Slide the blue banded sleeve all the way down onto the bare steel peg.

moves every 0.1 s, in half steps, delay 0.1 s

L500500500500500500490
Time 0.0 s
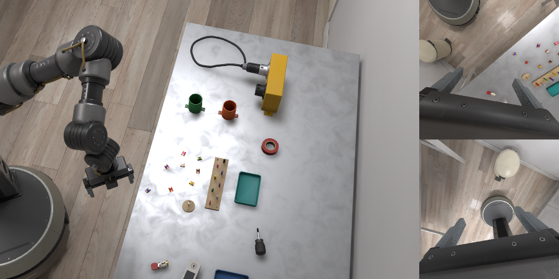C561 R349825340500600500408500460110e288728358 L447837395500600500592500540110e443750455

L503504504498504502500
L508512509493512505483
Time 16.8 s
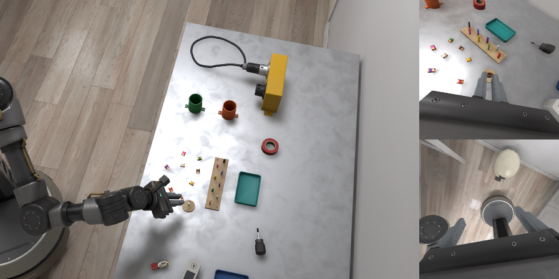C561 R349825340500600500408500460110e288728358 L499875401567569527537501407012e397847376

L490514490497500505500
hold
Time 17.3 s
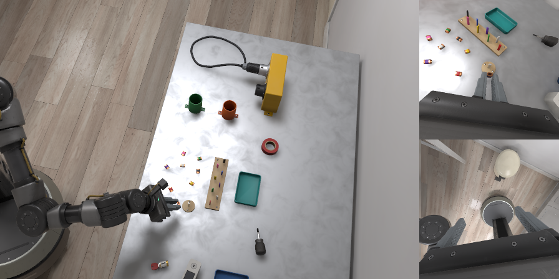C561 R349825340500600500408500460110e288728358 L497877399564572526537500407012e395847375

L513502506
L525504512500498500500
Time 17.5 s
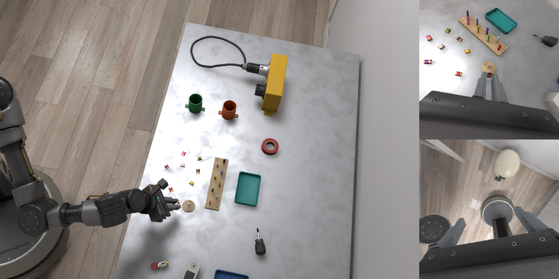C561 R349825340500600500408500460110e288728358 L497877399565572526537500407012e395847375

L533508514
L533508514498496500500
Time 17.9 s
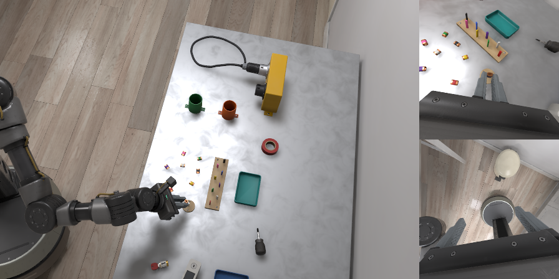C561 R349825340500600500408500460110e288728358 L504879401564572527540499408012e401846377

L507506503
L502506502
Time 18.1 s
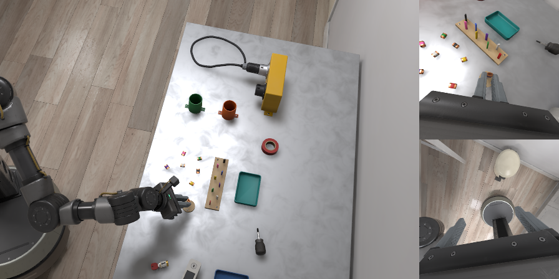C561 R349825340500600500408500460110e288728358 L505879402564572527539499408012e403845378

L500506500
L500506500
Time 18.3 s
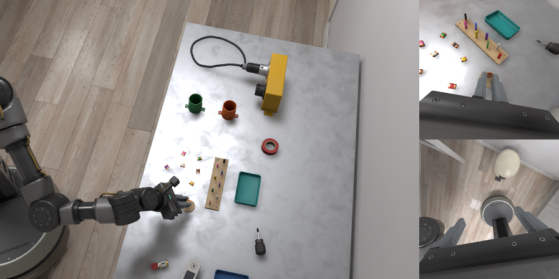C561 R349825340500600500408500460110e288728358 L506880402564572527539499408012e403846378

hold
L500504500
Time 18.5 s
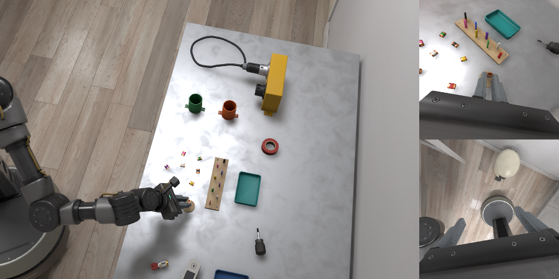C561 R349825340500600500408500460110e288728358 L506881402564572527540499408012e403846378

L500506500
L498506500
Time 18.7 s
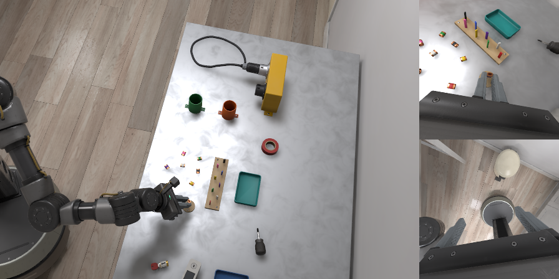C561 R349825340500600500408500460110e288728358 L506881402564572527539499408012e403846378

hold
hold
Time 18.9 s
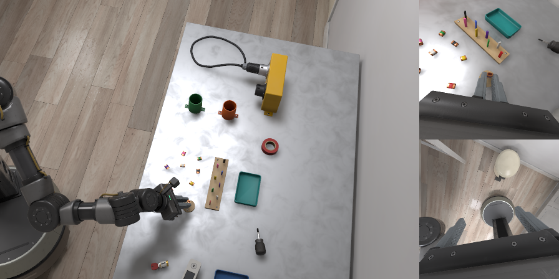C561 R349825340500600500408500460110e288728358 L505882402564572527539499408012e403847378

hold
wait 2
L500506500
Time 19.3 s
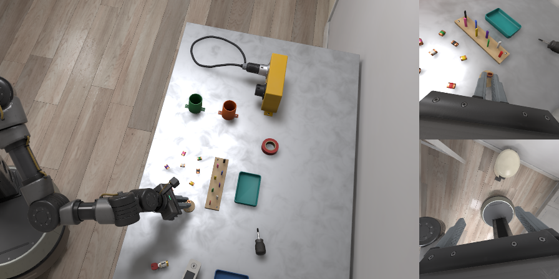C561 R349825340500600500408500460110e288728358 L505882402564572527539499408012e403847378

L500510500
L500514500
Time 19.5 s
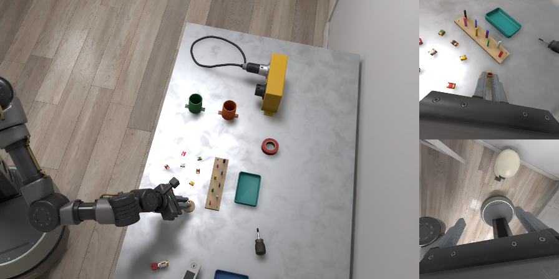C561 R349825340500600500408500460110e288728358 L505883402564572527539499408012e403847378

L500516500
L500516500
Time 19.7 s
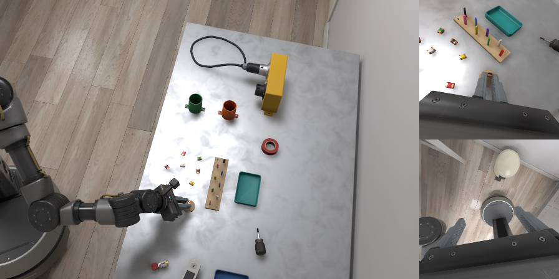C561 R349825340500600500408500460110e288728358 L505884402564572527540499408012e402848379

L500514502
L500510502
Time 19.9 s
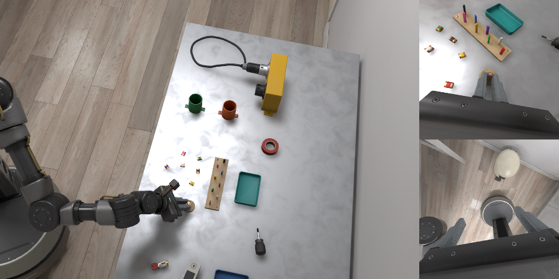C561 R349825340500600500408500460110e288728358 L505886402564572527539499408012e402849379

L500508500
L500506500
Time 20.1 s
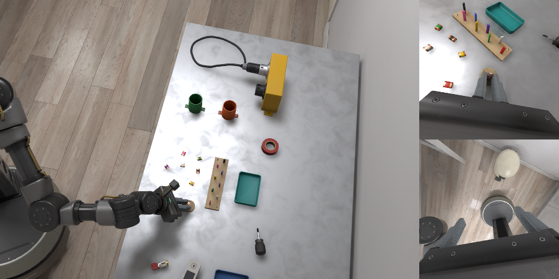C561 R349825340500600500408500460110e288728358 L505887402564572527539499408012e402849379

L500504500
hold
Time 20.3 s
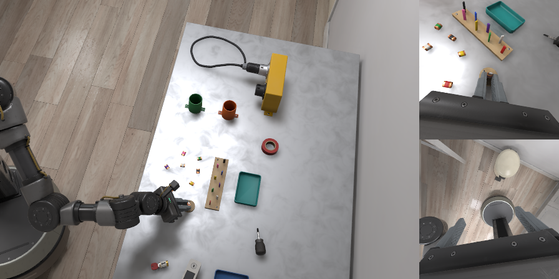C561 R349825340500600500408500460110e288728358 L505887402564572527539499408012e402850380

hold
L500502500500500502518
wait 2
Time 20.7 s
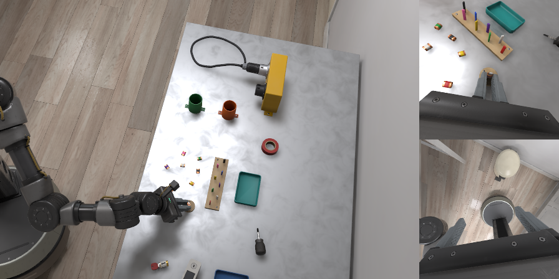C561 R349825340500600500408500460110e288728358 L505887402564572527539499408012e402849380

hold
hold
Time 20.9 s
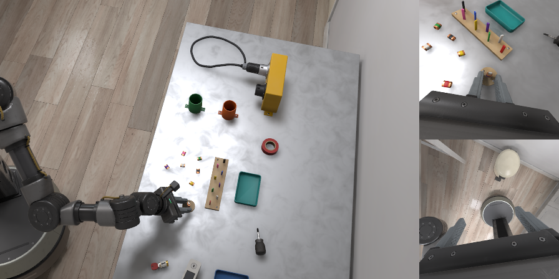C561 R349825340500600500408500460110e288728358 L505887402563573527539500408030e402849380

hold
L498496502
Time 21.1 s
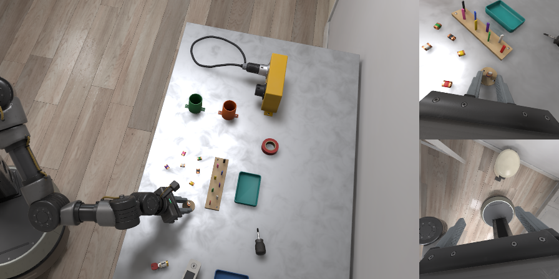C561 R349825340500600500408500460110e288728358 L505887402563573527539500408030e402849380

L494488499
L487472494
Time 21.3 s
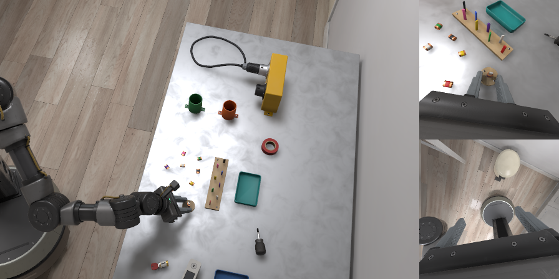C561 R349825340500600500408500460110e288728358 L505887402563573527540500408030e402849380

L478454490
L471440487
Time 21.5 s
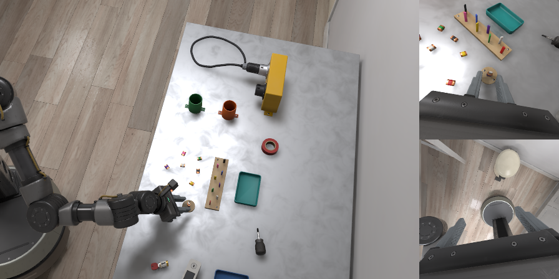C561 R349825340500600500408500460110e288728358 L504885402563573527540500408030e401848378

L469430486e481458467
L469436488e478446461
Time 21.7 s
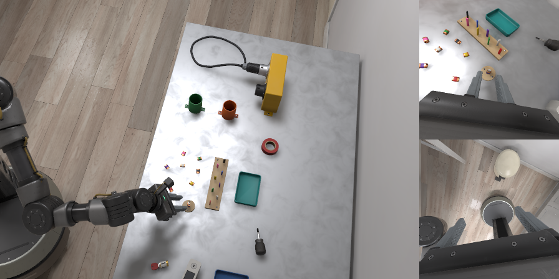C561 R349825340500600500408500460110e288728358 L500877400563573527539500408030e400845376

L476446490e479444463
L482464493e483458475
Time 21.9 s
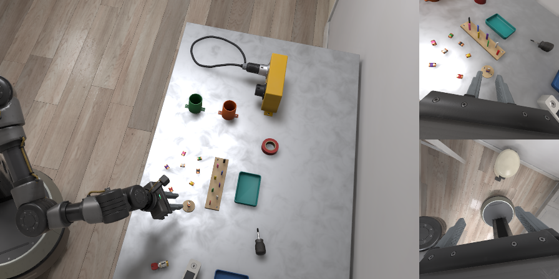C561 R349825340500600500408500460110e288728358 L497870399563573527539499408030e397840372

Le491478487
hold
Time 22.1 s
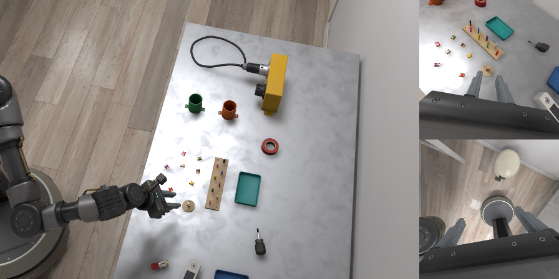C561 R349825340500600500408500460110e288728358 L496867398563573527539500408030e395835369

hold
hold
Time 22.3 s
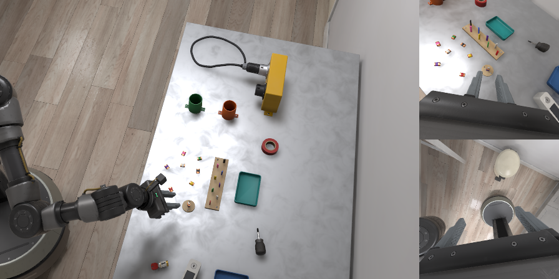C561 R349825340500600500408500460110e288728358 L496867398563573527539500408030e395834368

L500498500
hold
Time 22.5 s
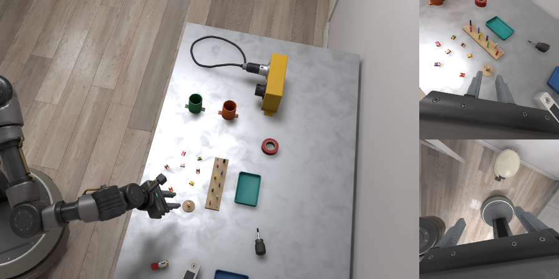C561 R349825340500600500408500460110e288728358 L496867398563573527539500408030e395834368

hold
hold
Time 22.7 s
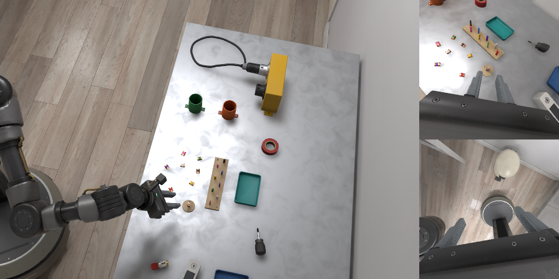C561 R349825340500600500408500460110e288728358 L496867398563573527539500408030e395834368

hold
hold
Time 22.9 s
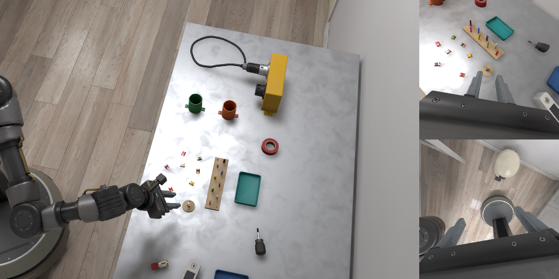C561 R349825340500600500408500460110e288728358 L496867398563573527539500408030e395834368

hold
hold
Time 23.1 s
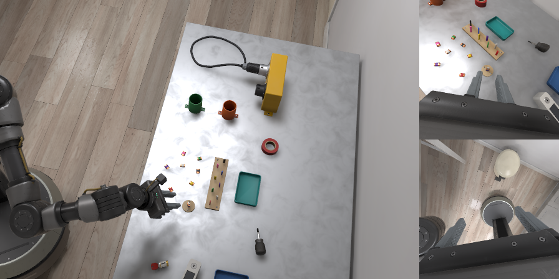C561 R349825340500600500408500460110e288728358 L496867398563573527539500408030e395834368

hold
hold
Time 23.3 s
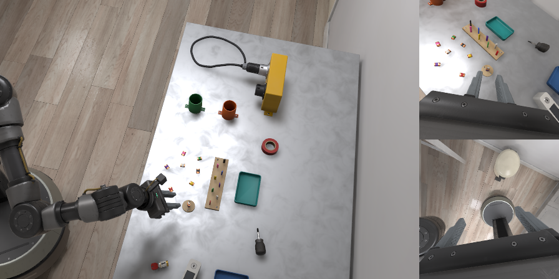C561 R349825340500600500408500460110e288728358 L496867398563573527539500408030e395834368

done
